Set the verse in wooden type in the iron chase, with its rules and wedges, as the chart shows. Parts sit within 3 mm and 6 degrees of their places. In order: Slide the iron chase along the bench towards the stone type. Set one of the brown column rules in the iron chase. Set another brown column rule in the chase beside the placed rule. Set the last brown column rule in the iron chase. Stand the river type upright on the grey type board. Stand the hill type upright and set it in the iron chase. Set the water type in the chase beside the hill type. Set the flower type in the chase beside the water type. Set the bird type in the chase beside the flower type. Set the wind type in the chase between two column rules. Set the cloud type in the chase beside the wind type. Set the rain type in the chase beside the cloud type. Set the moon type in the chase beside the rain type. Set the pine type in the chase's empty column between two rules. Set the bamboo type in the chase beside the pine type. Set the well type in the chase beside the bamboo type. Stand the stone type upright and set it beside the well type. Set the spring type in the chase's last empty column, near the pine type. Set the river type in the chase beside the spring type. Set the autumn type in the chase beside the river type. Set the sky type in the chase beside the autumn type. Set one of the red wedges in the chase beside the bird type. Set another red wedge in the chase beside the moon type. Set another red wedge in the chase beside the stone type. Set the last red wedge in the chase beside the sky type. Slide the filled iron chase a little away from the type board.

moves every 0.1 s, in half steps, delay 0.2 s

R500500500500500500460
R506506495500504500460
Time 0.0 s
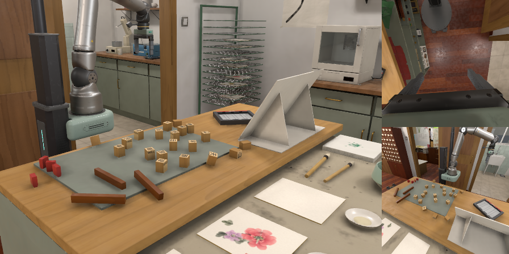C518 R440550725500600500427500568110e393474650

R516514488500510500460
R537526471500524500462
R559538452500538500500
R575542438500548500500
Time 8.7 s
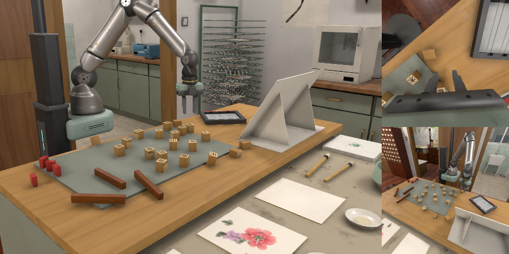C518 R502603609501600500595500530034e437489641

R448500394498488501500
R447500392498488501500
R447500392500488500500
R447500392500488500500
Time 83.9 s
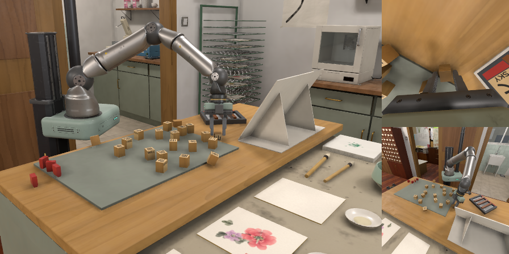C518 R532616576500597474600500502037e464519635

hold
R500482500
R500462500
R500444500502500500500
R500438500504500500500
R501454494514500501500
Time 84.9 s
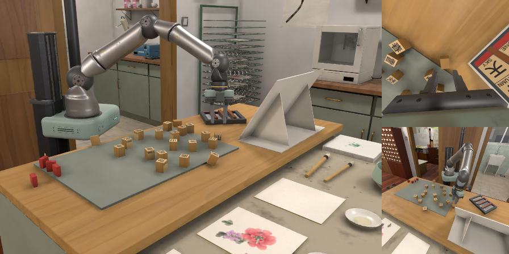C518 R532602574500599489600500502037e461512628

R501498484552500500500e512534405
R501496484554500501500e511544401
R502496482552500502500
R501500484546500502500
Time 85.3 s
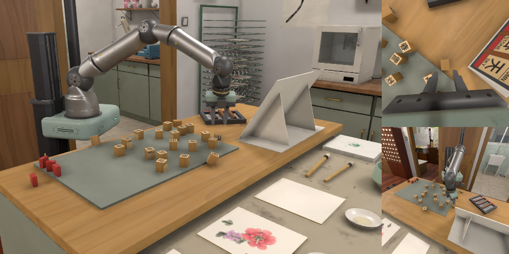C518 R533602571499596527600500502037e462516608

R499504486538500501500
R499512492524500500500
R500516496512500499500
R500512500
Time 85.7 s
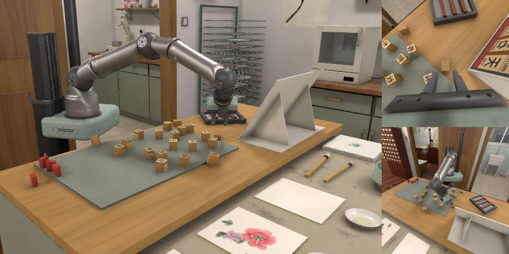C518 R533602567498583556600500502037e464528589

R500508498502502500500
hold
R500500500500500500500
hold
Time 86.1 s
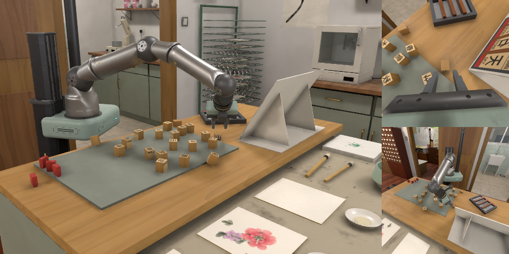C518 R533604567499581559600500501037e464532586

hold
R499512508500500500497
R498526518500502500497
R499542532
R499552538
R499548534
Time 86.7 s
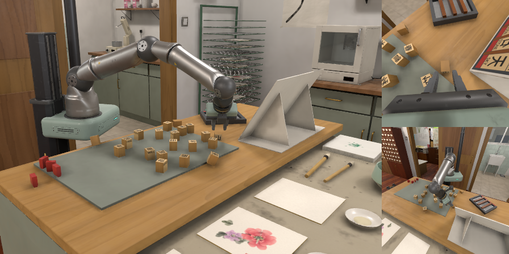C518 R533607569499581559600500501034e464532587

R498532522
R499514510
hold
R500500500
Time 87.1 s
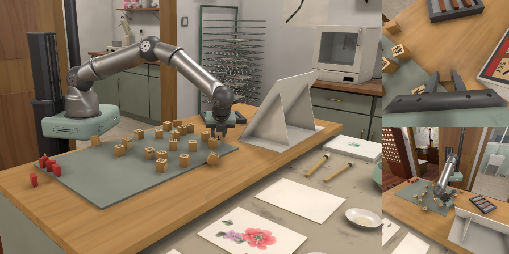C518 R532617576500581559600500501034e466532590

hold
R500500500500500500466
hold
hold
hold
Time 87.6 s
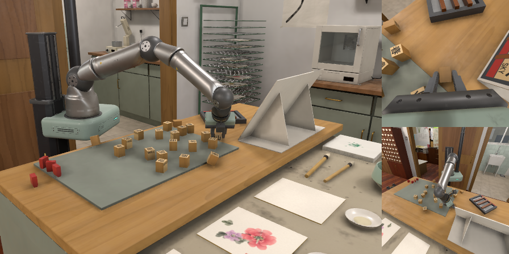C518 R532617576500581559600500501027e466532591

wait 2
R500480500
R500458500
R500436500
R500426498498498500500
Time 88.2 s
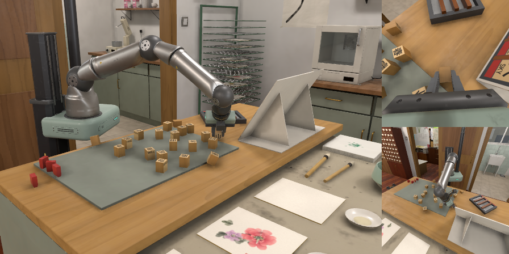C518 R532614576500581559600500501027e466531591

R501440492490498499500
R503466488480496500500
R506490480466494499500
R507502470454492498500e503478558
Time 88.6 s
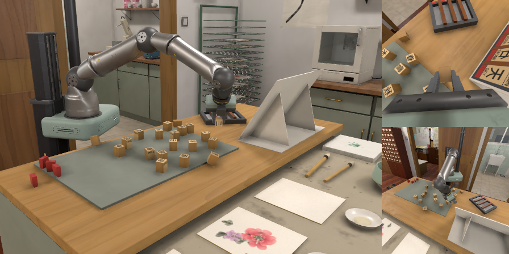C518 R533600575499585552600500503027e463523594

R507504466446492495500
R509504465444492495500
R509502463444490495500
R511502461444490493500
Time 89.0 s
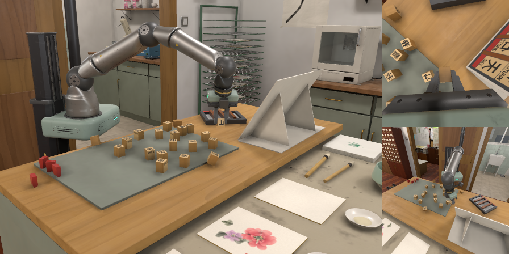C518 R534601569499598521600500508027e463519604

R511500463445492491500
R511498463445492491500
R511496463445490491500
R511496465445490489500
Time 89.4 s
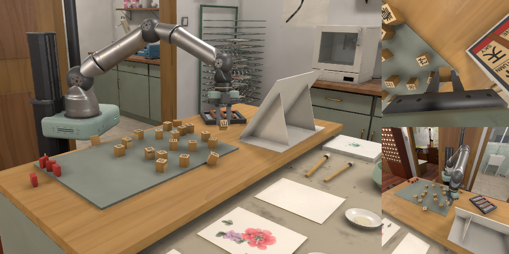C518 R536601560503598480599500515027e463516619

R511496465443492487500
R511494467445492487500
R511496471451492488500
R510500475457492488500
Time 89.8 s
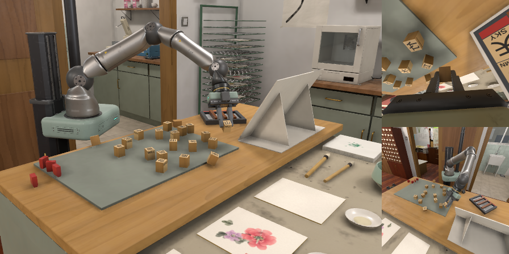C518 R539600552513581442598500522027e464519636

R508518483469494491500
R503538490482498496500
R500552496
R500558500498500500500
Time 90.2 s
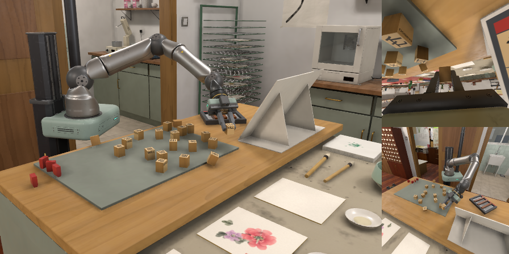C518 R541602548521560423596500527027e467532651

R500548500
R500534500
R500518500
R500506500
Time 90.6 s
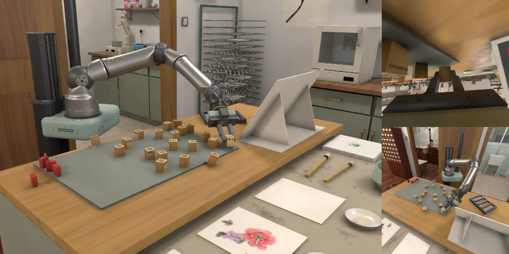C518 R541613548521559422596500527027e469542653

R500502500
hold
hold
hold
R500500500500500500510
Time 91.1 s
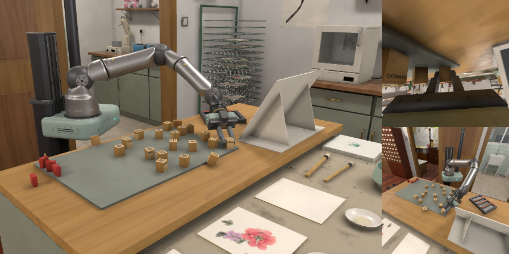C518 R541614547521559422596500527027e470544653

hold
hold
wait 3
R500482500
R500460500
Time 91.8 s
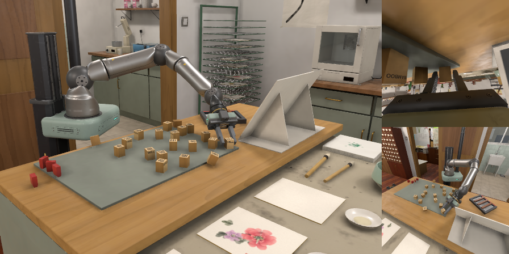C518 R541614547521559422596500527037e470544653

R500440500502500500500
R498436500506500501500
R498456498514500503500
R500484498525500508500
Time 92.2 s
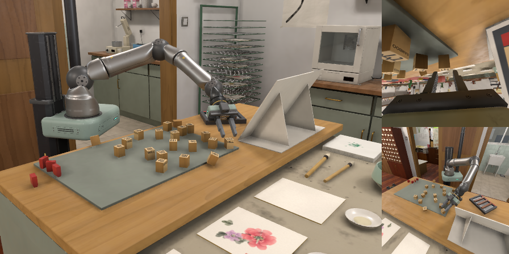C518 R541604548522560423596500527037e468538652

R502500498539500511500
R500506498547500514500
R500506500551500516500e497464391
R502506502553500515500
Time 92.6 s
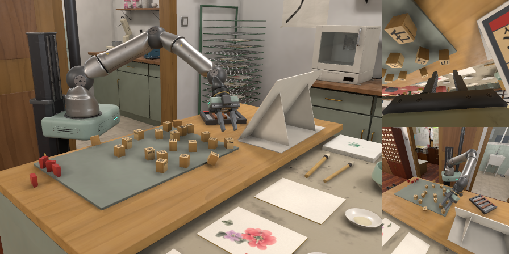C518 R541601547517577439596500527037e466524640

R502506502553500515500
R500504500553500515500
R498504502547500514500
R498504502539500511500
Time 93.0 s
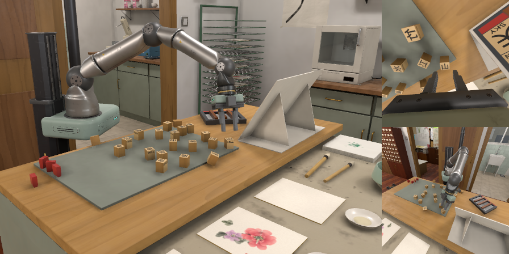C518 R541602548507596474596500527037e465519616

R500510502526500506500
R500514500514500503500
hold
R500506500
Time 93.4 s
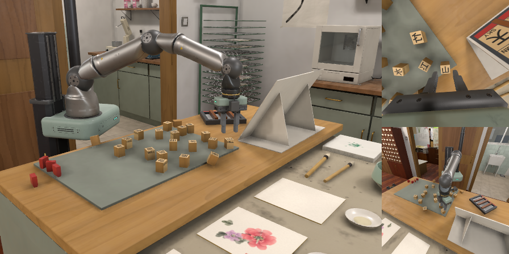C518 R541603548501600498596500527037e466526599

hold
hold
hold
R500516500500500500505
R500532500
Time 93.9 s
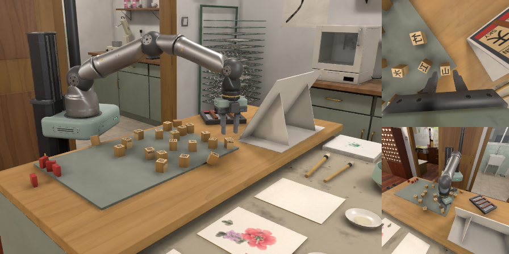C518 R540604548500600500596500527037e467528598

R502538500
R500532500
R500520500
hold
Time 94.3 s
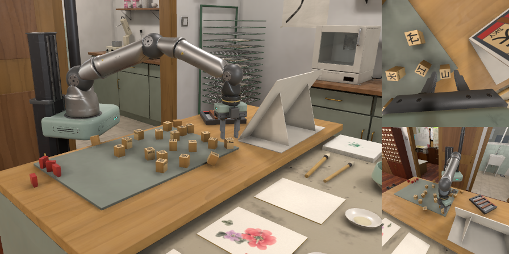C518 R541610548500600500596500527042e468530598

hold
hold
R500500500500500500460
R498500500500500500460
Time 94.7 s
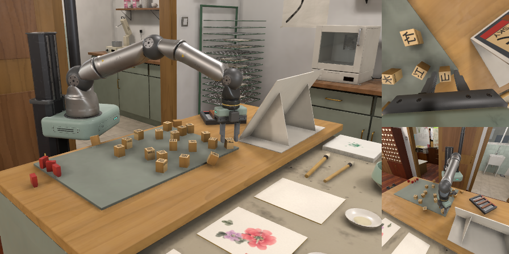C518 R541613548500600500596500527042e468531597

R500500500502500500469
R500500500
hold
hold
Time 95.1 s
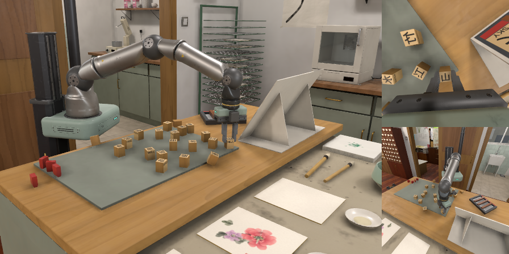C518 R541612548500600500596500527027e468531597

hold
R500480500
R500458500
R500438502
R499432508
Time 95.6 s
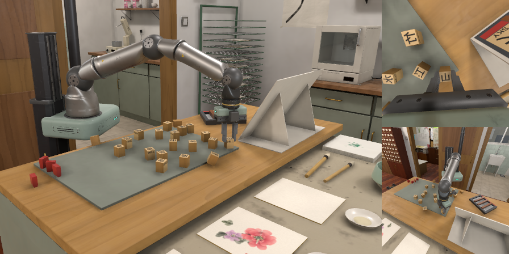C518 R541611548500600500596500527027e468530597

R495448530
R491474555500502500500
R487490583500504502500
R483496605500504502500e481452581
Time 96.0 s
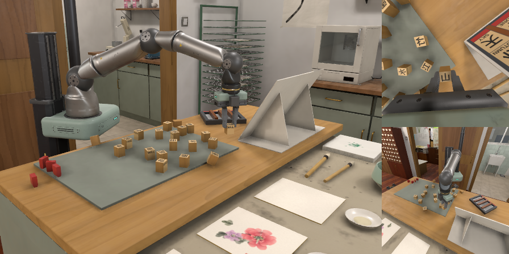C518 R540598551500600500596499527027e465524599

R482500617500504500500
R480500619500504500500
R480500617500504500500
R482500619500504500500
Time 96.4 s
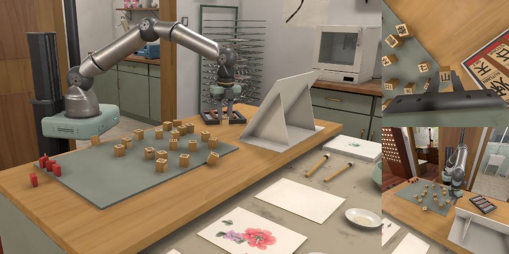C518 R537597573500600500597500524027e461513616

R482500619500504502500
R482500619500504502500
R482500619500504500500
R480500619502504500500
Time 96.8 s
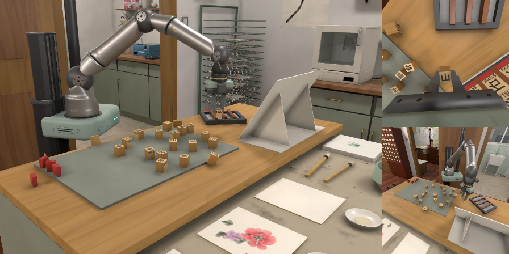C518 R533597600500600500598500521027e455505631

R480500617502504500500
R482500617500504500500e473494558
R482500617500504500500e475498558
R482500613e476502550
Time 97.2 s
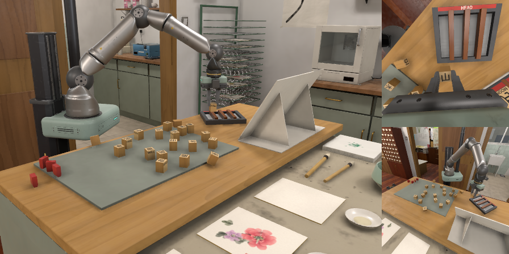C518 R529597626500600500598500517027e448501643

R486500593500502500500
R488502573502504500500
R492518542
R498534518
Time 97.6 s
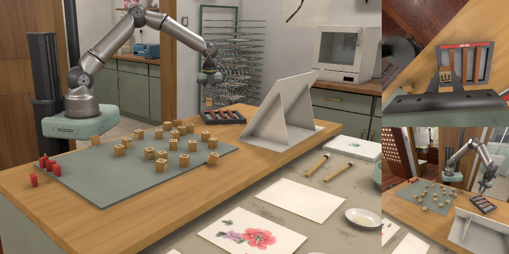C518 R526597652500600500599500515027e442502656

R502536504500500500500
R500528500
R500516500
R500508498
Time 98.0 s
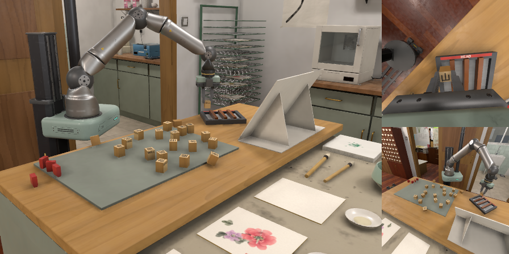C518 R525603657500600501599500514027e444504658

hold
hold
hold
R500502500
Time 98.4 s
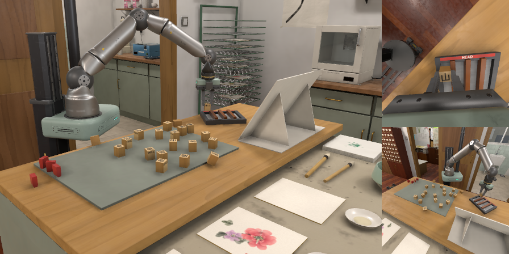C518 R525605656500600501599500514027e445505658

R500506500
R500510500
R502510502
R504510504
R502510504
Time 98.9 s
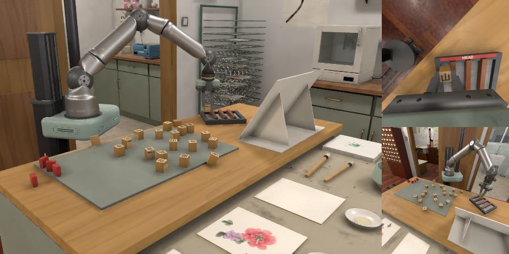C518 R525607656500600501599500514027e445505658

R500510502
R500510502
R500510502
R498510502
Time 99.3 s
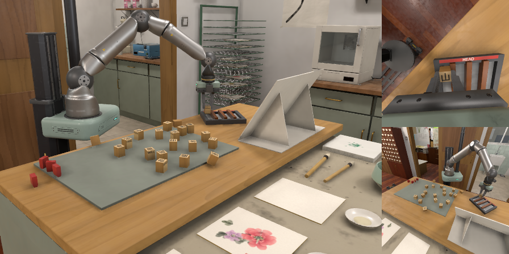C518 R525609657500600501599500514027e446507659

R498510500
R500508500
hold
hold
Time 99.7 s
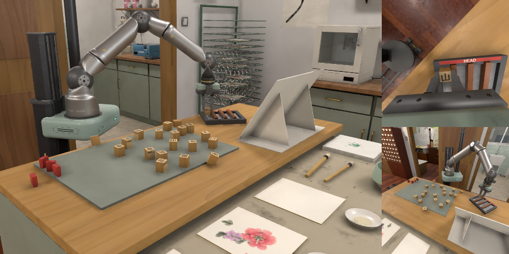C518 R525611657500600501599500514027e447507659

hold
R500500500500500500510
R500500500500500500508
hold
hold
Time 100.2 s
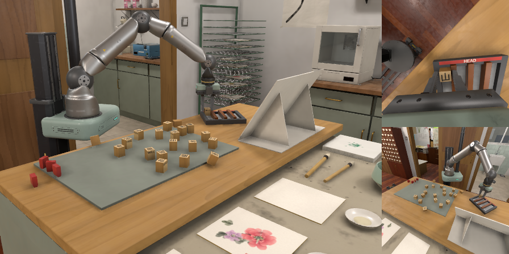C518 R525611657500600501599500514037e447507659

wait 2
R500482500
R500464498
R497458484500494500500
R495464465500486500500
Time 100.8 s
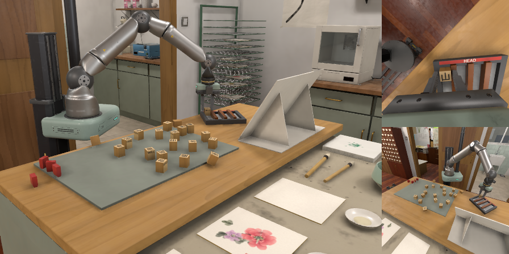C518 R525610657500600501599500514035e446507659

R489478437500476500500
R488492411500466500500
R487500393498460500500
R484500386500458500500
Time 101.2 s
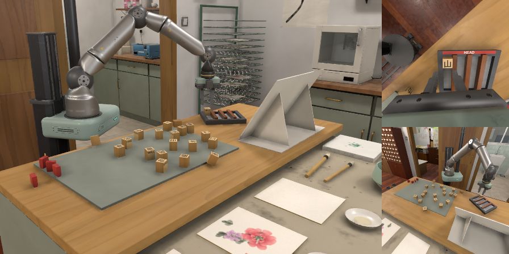C518 R524602649500600501597500524035e444501653

R482500384500458500500
R484500382500456500500
R484500384500456500500e505490444
R484500384498456500500
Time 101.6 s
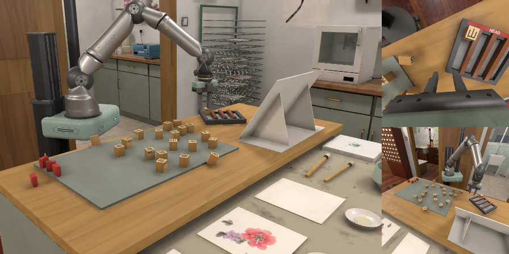C518 R520602624500600500584500554035e444497640

R484500384498456500500
R484500384500456502500
R484500384500456500500
R484500384500456500500
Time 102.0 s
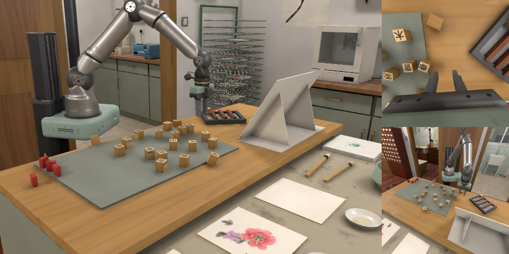C518 R516602598500600500562500579035e445495626

R484498384500456500500
R484500384498456500500
R484500384498456500500
R484500388500458500500
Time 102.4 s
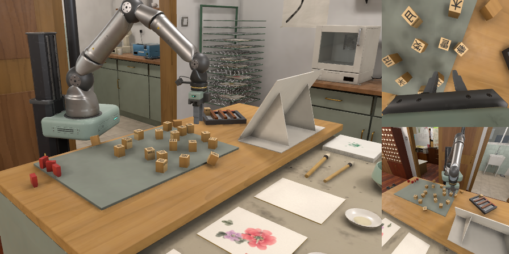C518 R512602573500600501532499595035e445496611

R485500398500462500500
R487502417500468500500
R492508449500480500500
R498512474498492500500
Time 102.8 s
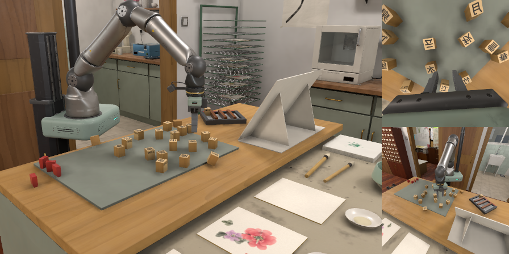C518 R508602548500600500500500600035e445500596

R501510492498496500500
R500506498
hold
hold
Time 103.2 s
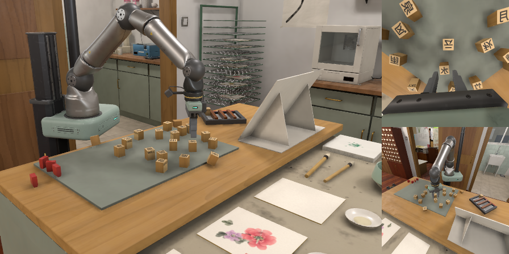C518 R507604540500600500489500599035e446502591

hold
R498506498500502500507
R498516496
R498524496
R500526498
